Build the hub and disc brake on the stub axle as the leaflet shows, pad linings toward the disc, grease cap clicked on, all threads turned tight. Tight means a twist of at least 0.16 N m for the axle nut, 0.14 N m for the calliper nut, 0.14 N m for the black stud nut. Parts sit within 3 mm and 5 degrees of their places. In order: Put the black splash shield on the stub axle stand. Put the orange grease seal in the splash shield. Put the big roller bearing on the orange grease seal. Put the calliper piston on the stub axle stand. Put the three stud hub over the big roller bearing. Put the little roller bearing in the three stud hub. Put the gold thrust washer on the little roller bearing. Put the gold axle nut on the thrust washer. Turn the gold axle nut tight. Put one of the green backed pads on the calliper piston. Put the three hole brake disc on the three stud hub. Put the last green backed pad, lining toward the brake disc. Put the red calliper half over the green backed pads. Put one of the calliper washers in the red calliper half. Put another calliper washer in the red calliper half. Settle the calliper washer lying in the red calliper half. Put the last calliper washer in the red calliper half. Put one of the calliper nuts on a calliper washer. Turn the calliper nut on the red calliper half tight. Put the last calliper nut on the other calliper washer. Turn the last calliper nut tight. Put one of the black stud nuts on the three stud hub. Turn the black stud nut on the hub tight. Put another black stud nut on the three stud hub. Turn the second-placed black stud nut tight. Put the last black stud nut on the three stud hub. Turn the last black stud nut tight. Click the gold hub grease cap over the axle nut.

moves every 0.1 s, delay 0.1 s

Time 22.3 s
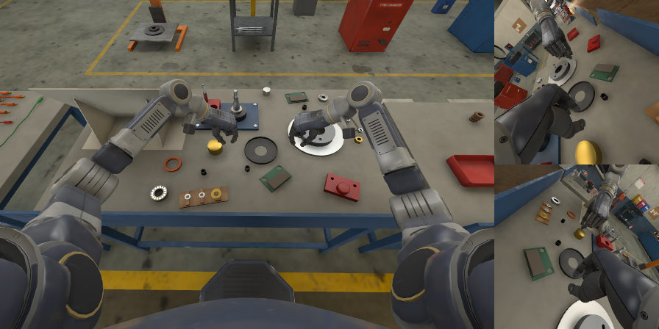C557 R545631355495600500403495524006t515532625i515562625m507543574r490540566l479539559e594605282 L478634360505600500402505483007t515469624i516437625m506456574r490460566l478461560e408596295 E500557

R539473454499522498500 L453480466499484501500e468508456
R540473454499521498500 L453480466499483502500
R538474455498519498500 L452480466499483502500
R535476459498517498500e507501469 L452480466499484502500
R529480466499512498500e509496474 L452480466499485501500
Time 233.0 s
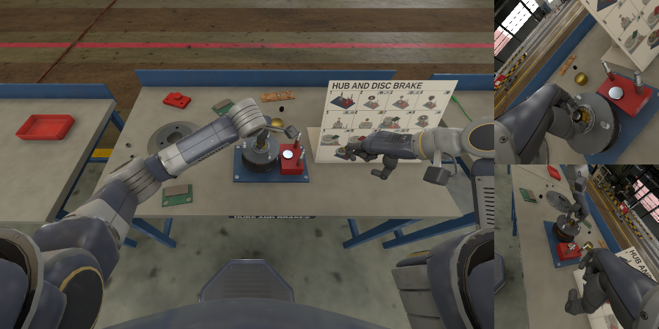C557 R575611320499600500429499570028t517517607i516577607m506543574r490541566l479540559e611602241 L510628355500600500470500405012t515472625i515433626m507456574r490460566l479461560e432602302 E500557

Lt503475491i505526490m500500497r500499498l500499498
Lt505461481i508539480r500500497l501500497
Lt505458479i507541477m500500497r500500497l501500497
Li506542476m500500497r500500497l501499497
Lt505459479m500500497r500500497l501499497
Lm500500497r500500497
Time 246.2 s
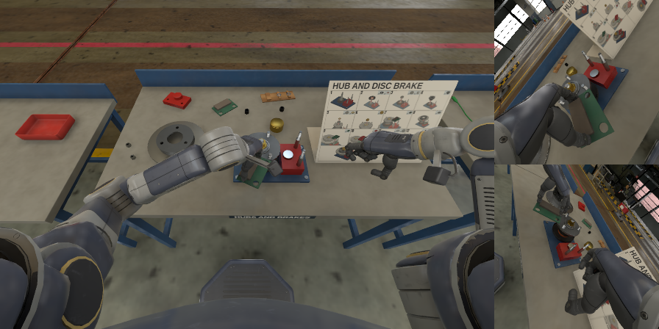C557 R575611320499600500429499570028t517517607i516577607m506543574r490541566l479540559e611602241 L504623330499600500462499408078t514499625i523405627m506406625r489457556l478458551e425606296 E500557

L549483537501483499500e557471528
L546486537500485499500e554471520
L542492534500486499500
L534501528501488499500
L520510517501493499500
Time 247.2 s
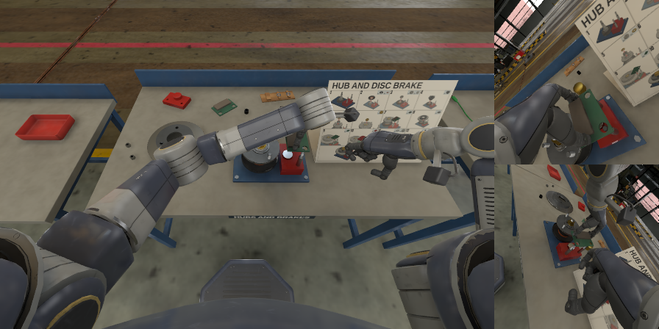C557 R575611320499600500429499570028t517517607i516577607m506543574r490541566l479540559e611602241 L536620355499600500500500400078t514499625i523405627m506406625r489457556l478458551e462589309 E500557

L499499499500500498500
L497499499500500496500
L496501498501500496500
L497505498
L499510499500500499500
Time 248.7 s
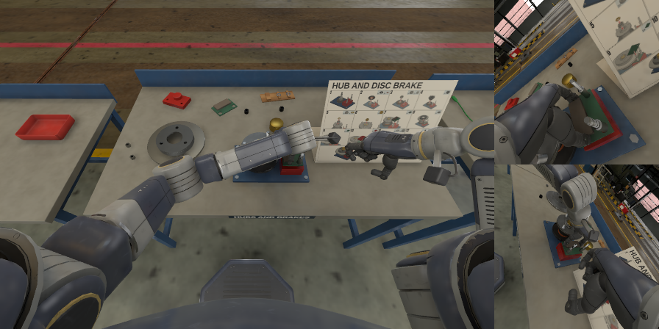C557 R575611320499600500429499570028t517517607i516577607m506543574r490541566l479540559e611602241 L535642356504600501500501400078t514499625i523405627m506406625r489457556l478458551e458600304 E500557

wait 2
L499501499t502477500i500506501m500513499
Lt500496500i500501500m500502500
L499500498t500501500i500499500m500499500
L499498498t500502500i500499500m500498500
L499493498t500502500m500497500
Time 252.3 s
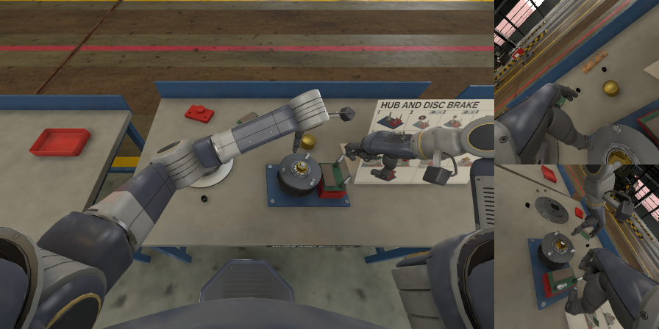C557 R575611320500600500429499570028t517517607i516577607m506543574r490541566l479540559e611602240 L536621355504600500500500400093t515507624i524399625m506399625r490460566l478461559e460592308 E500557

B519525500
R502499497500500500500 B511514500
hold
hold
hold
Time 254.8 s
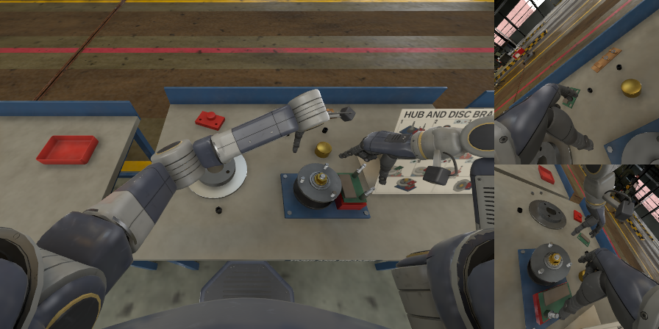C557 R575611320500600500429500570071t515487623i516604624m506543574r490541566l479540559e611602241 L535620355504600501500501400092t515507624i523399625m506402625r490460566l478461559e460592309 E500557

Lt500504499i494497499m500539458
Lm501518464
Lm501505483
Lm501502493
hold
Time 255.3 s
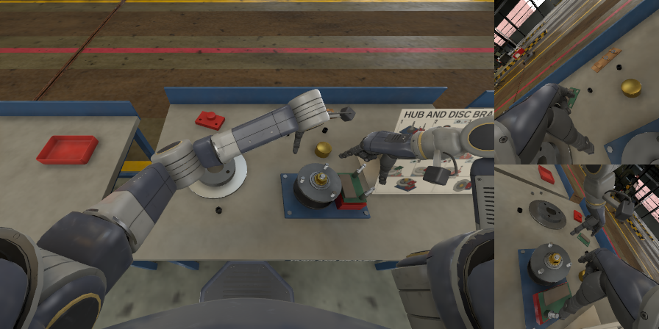C557 R575611320500600500429500570071t515487623i516604624m506543574r490541566l479540559e611602241 L535620355504600501500501400071t515512623i516395624m506456577r490460566l478461559e460592309 E500557

R496500500500499500500t500510502i499493501 L496500498500501500500t500494501i499511501
R488502503500497500500t500516502i499488501 L488503497500503500500t500489501i499517501
R476504507500495501500i500488500 L477507496501506499500t500487501i500515501
R462507512501491501500i500493499 L463511494502511499500t500487500i500513500
R452509516501486502500i500491499 L452515492503517499500t500488500i500506500e443526483
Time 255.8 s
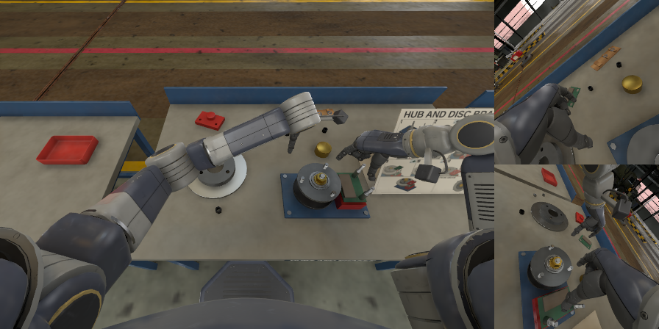C557 R570612322499600500426499567051t515501626i515591626m506543574r490541566l479540559e610602244 L530622355505600501496501400053t515501624i515411625m506457575r490460566l478461559e454595308 E500557

R444511518501481503500t500502498i500495500 L445518491503522499500t500490500i500505500e434528473
R441512520501479503500t500508499i500495500 L441519489503526498500t500495500e432528461
R440513520501477504500t500502500i500496500 L440519489504529498500t500499500i500503500e436524451
R441512520501476504500t501516499i502480498m500500498r500500498l500500499 L440519489505529498500t501486499i501516499m500500498r500500499l501500499e443517447
R441513520502475504500t500504500i500498500m500500501r499500500l500499500 L439519490505529499500t500499500i500503500m500500499r501500500l501500500e450508448
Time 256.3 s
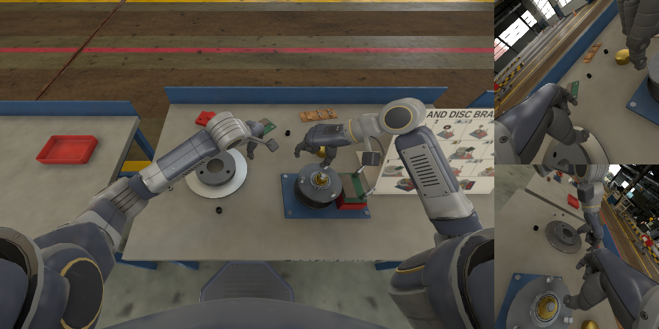C557 R541619332494600499407494537039t515509624i515583625m506543574r490541566l479540559e606603266 L502632350509600505455508411036t515489624i515419625m506457575r490460566l478461559e420610290 E500557

R440513521502475505500t501517498i501486498m500500499r500500499l500500499 L438519490504529499500t500501500i500496500r500500501
R440512521501476505500t499496500i499509501m500500501r500500501l500500501 L438519491504528499500m500500501l500500501
R441512521501477504500e460487550 L440519492504526499500
R441514521502478504500e454485546 L445517492503522499500
R443516521502480504500t500497500e448486540 L453515492502517500500
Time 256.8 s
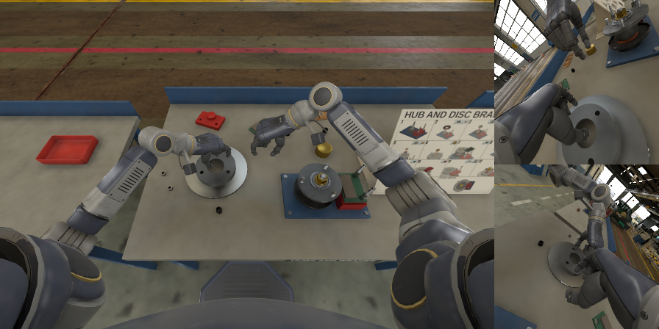C557 R508626343487599496401487492029t515516624i515578626m506543574r490540566l478539559e589598294 L471642344515599508417517447034t515487624i515420625m506457574r490460566l479461560e400611265 E500557

R449521518501482504500 L466511494501511500500
R459525515501486503500 L479506496500506500500
R472528510501492502500 L491502498
R484528506 L499500499500501501500
R494525503501500501500
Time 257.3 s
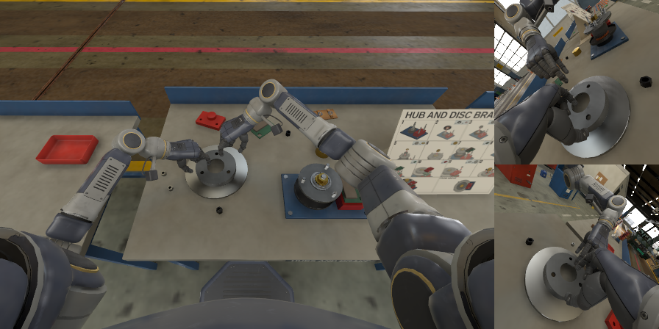C557 R484639351484598493408483464034t515513624i515581626m506543574r490540566l478539560e563593309 L456647342517598507409519463034t515487624i515419625m506457574r490460566l478461560e397610260 E500557

R499519501
R501509499
hold
R501499499
hold
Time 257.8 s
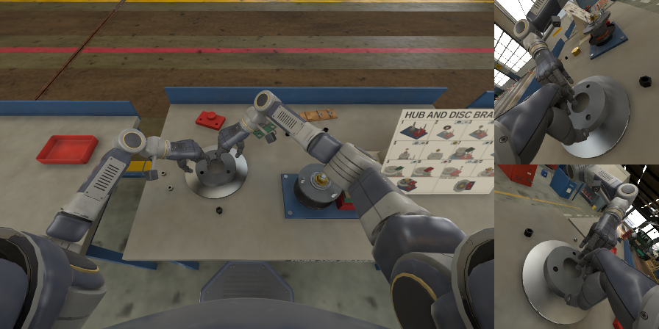C557 R481647352484598493408482464034t515513624i515581626m506543574r490540566l478539560e559595308 L456647342517598507409518463034t515487624i515419625m506457574r490460566l478461560e396610260 E500557

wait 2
R501498498 L501500499
L502500499
hold
R501499499
hold
R501499499
R502506499 L501506499
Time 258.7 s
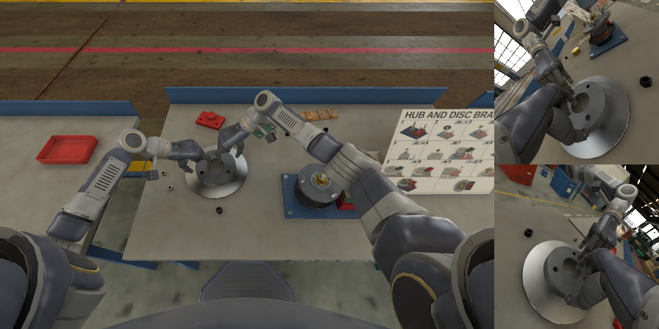C557 R481647352484598493409482464034t515513624i515581626m506543574r490540566l478539560e559595308 L456647342517598507409518463034t515487624i515419625m506457574r490460566l478461560e397610260 E500557

R503514500500499500500 L501514499
R502519500 L501518499
R501519499 L501517499
R501513498 L501511499
hold
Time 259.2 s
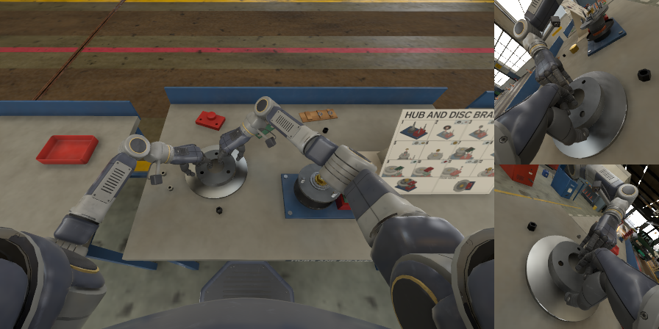C557 R482654353484598493409482463034t515513624i515581626m506543574r490540566l478539560e556597307 L456654342517598507409518463034t515487624i515419625m506457574r490460566l478461560e399612259 E500557

L501500499
hold
Rt500503500i500498500 Lt500497500i500503500
Rt500506500i500495500 Lt500494500i500505500
Li500505500
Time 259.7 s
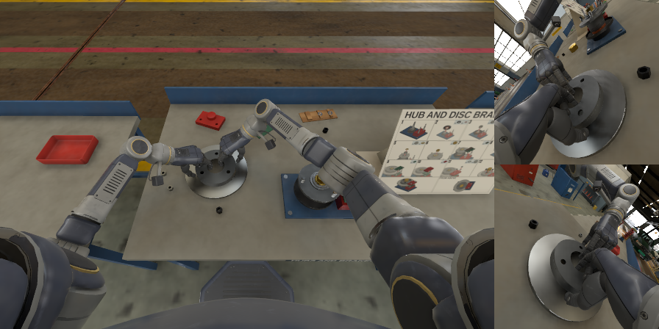C557 R482656352484598493409482463032t515514624i515580626m506543574r490540566l478539560e556597307 L456656342517598507409518463032t515486624i515421625m506457574r490460566l478461560e399613259 E500557

Rt500504500i500495500 Lt500495500i500505500
R501499499t500503500i500494500 Lt500496500i500505500
Rt500503500i500497500 Lt500496500i500505500
Rt500503500i500499499 Lt500496499i500505499
Rt500504500i500493499 Lt502476494i503524494m500500498r500500498l500500498
Rt502523494i503473493m500500498r500500498l501500498 Lt504459484i506540483m500500497r500500497l501500497
Rt504540484i506457482m500500497r500500497 Lt505452478i507546477m500500497
Rt505547478i508451475m500500497l501500497 Li507545477m500500497r500500497l501499497
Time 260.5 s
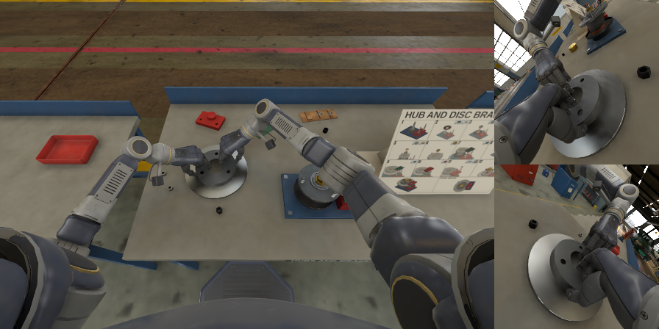C557 R482656352484598493409482463022t515522624i515574625m506543573r490540566l478539559e556597307 L456656342517598507409518463021t515479624i516428625m506457573r490460565l478461558e399613259 E500557

Ri508452475m500500497r500500497 Lt506453478i508548475m500500497r500500497
Rt505546478i508450474m500500497r500500497l501500498 Lt505454478m500500497l500500498
Rm500500497r500500497l500500498 Lm500500497r500500497l500500498
Rm500500497r500500497l500500498
R500498498500500501500 Lm500500497r500499497l500499498
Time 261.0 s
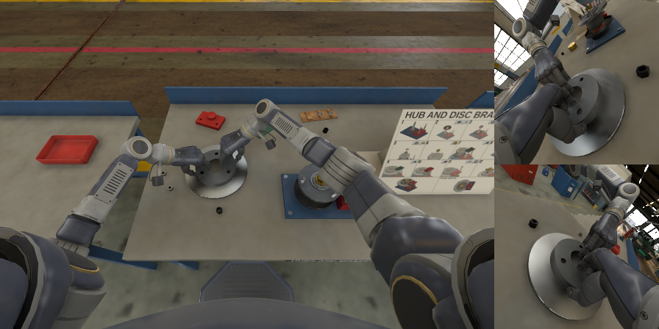C557 R482656353484599493409483463019t516525624i515575625m506543568r490540561l479539555e556597307 L456656342516599506409517463020t515476624i515427625m506457568r490460561l479460554e399613259 E500557

R500493498m500500497r500501497l500501498e504496502 L502492500
R500485497500501501500e507496502 L502484500501501499500m500500497r500499498l500499498
R500473497500502501500e511495502 L501473500501502499500
R501461497501503502500m500501498r499501498l500501498e513493503 L501462500501502499500
R502451495501503501500e513491503 L502451498501503499500m500499499r500499499l500499499
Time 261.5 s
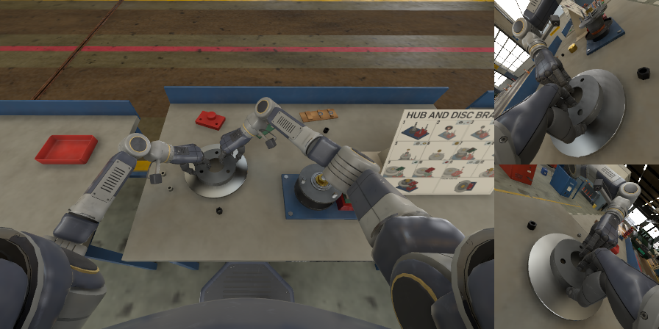C557 R482652351484599493408483465020t516524624i515574625m506543565r491541558l479540553e560596306 L456652341516599505408517465020t515477624i515427625m506457564r490459557l478459552e398611259 E500557

R503451494500503501500e512489504 L502451498501504499500
R505455495500504501500e513490503 L503455499501504499500
R508459494500504501500e515491502 L506460499501504499500
R513460493500505501500e519493499 L511461498500505499500
R518463490500506501500e522494496 L517462496500506500500
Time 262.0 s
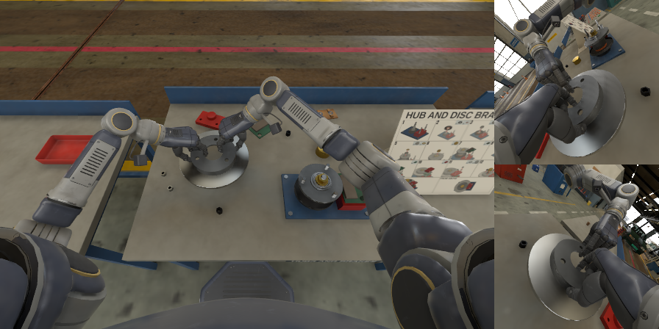C557 R484631350483598495406483471020t516524624i515574625m506544563r490542556l478541551e568593307 L457631342517598505406518471021t515477624i515427625m506456563r490458556l478458551e393603266 E500557

R526466486500507501500e527498491 L525466493501506500500
R533469484500507501500e531500487 L532469491501507499500
R539476482500507501500e533503482 L537475490500507499500
R542482481500507500500e533505477 L540481490500507499500
R543487481500506500500e531507474 L542487489501507499500
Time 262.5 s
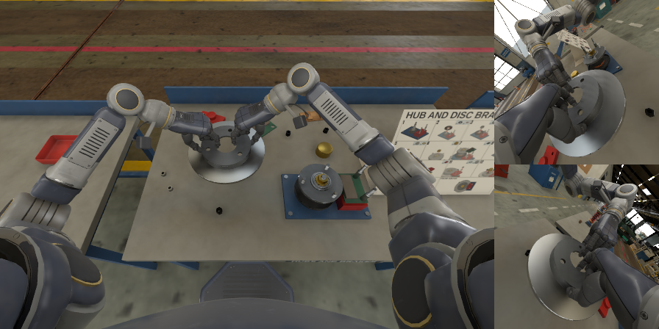C557 R499617344482598498403482483020t516524624i515574625m506544563r490542556l478541551e584593300 L471617339517598503403518483021t515477624i515427625m506456563r490458556l478458551e393596278 E500557

R543488481500506501500e528508472 L543489488501506500500
R543489481500506501500e525508471 L543489488500506500500
R543489481499506500500e523506471 L542489488500506499500
R542490482499506500500e521505470 L542489488501506499500
R542490482500506500500t504545477m500501500r500501500e519504469 L542489488501506499500
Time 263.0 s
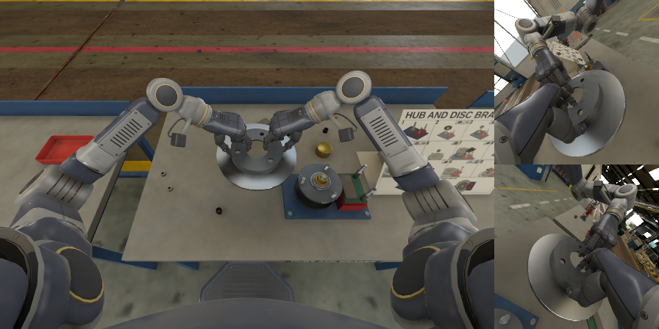C557 R522613336482598500402482496020t516524624i515574625m506544563r490542556l478541551e599598284 L494613334517598500402517496021t514477624i515427625m506456563r490458556l478458551e401592291 E500557

R542490482500505500500e517504469 L542489488500506499500
R541490482500505500500e514504471 L541489488500505499500
R541490482500505500500e513502471 L541489488501505499500
R541490482500504501500e512500472 L541489487501505499500
R541491483500503501500e509500475 L541490487501504499500
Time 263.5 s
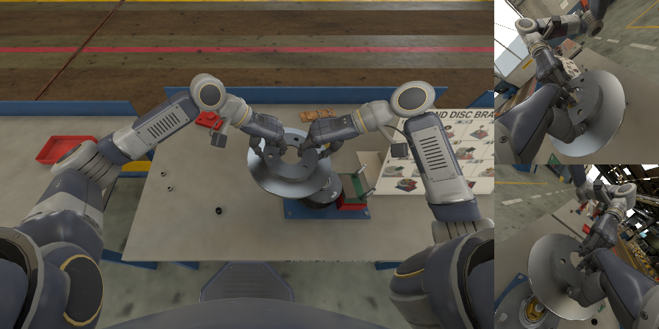C557 R545611327483598502402482507020t515524624i515574625m506545563r490542556l478541551e607601266 L517611329517599498402517507021t515477624i515427625m506456563r490458556l478458551e415588304 E500557

R540493483499504500500e508499476 L541492487500504499500
R537497484499504500500e506500476 L538497488500504499500
R532502486500503500500e503502478 L533501490501504498500
R521506490500502500500e499504485 L521505492
R509508494e497505492 L509507495
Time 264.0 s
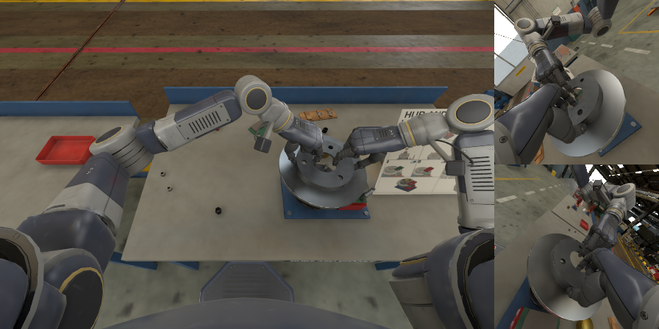C557 R566611320482598503403482515020t515524624i515574625m506545563r490542556l478541551e609602252 L538611324517599497403517515021t515477624i515427625m506456563r490458556l478458551e432585311 E500557

R500505497e498503498 L501504497500500499500
R497499499e501500501
Re502498502
hold
hold
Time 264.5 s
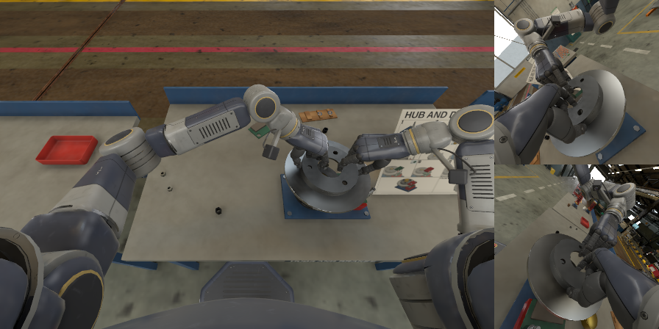C557 R569615319483598503403482516020t515524624i515574625m506545563r490542556l478541551e609604249 L541615323517598497403517515021t515477624i515427625m506456563r490458556l478458551e435587311 E500557

R497496497 L497495497
R495499497 L495498497500500499500
R495503497 L495502497
R496506498 L497505498
R498509498 L498508498
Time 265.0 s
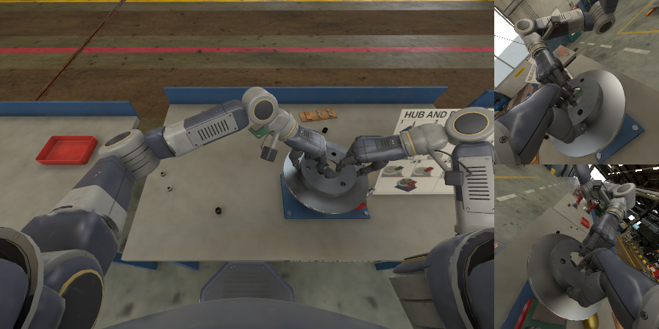C557 R568617319482598503403482515020t515524624i515574625m506545563r490542556l478541551e607605249 L540617323517598497403518515021t515477624i515427625m506456563r490458556l478458551e434588310 E500557

R499511498e496505497 L499511498500500499500
R498513498e496505497 L499512497
R498512498e496505497 L499511497
R498506498e498502499 L498505498
Re500500501 L498498498
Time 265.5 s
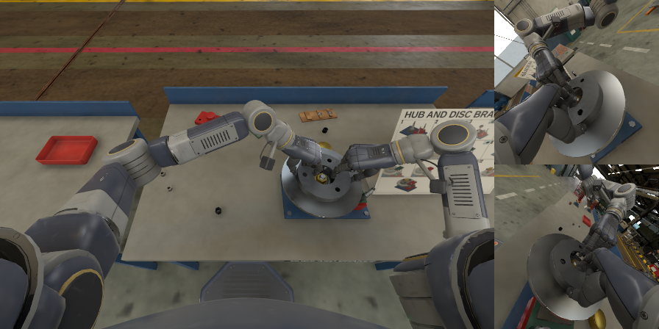C557 R568626319482598503403482516021t515524624i515574625m506545563r490542556l478541551e604609246 L540626323517598497403518515021t515477624i515427625m506456563r490458556l478458551e433593308 E500557

hold
hold
R498493497500500500500
R499494497 L499494498500501498500
R499498497500500499500 L499498498
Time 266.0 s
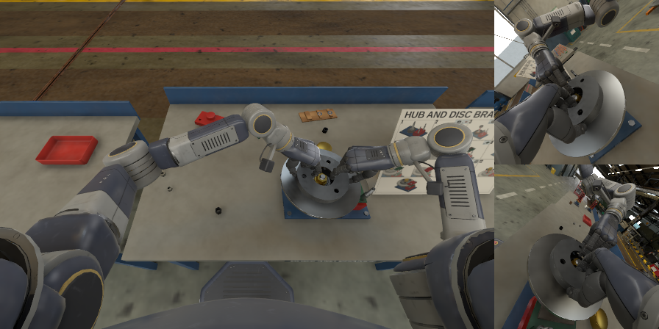C557 R568627319483598502403482516020t515524624i515574625m506545563r490542556l478541551e604609246 L540627323517598497403518515021t515477624i515427625m506456563r490458556l478458551e433593307 E500557

R498502498 L499502498
R498504498500500500500 L499503498
R498503498 L499502498
R498500497t504545477 L499499497
L498497497500500500500
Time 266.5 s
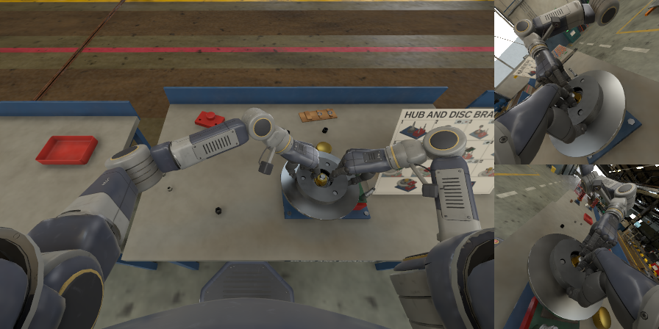C557 R569631319483599502403483516021t515524624i515574625m506545563r490542556l478541551e603611245 L541630323519598496403519516021t515477624i515427625m506456563r490458556l478458551e434595306 E500557

hold
L498497498
hold
R499493498 L498493498
hold
hold
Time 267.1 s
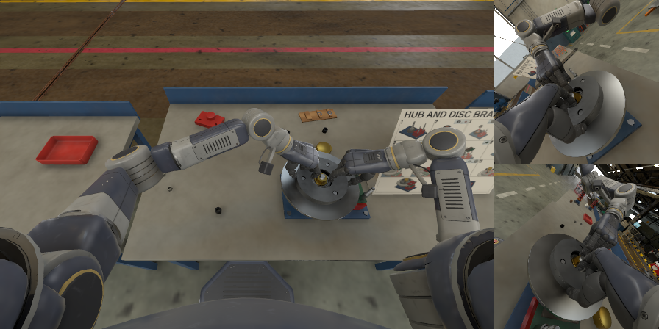C557 R569631319483599502403483516020t515524624i515574625m506545563r490542556l478541551e603611245 L541630323518598496403519516021t515477624i515427625m506456563r490458556l478458551e434595307 E500557

hold
hold
R499493498 L498493498500500500500
hold
hold
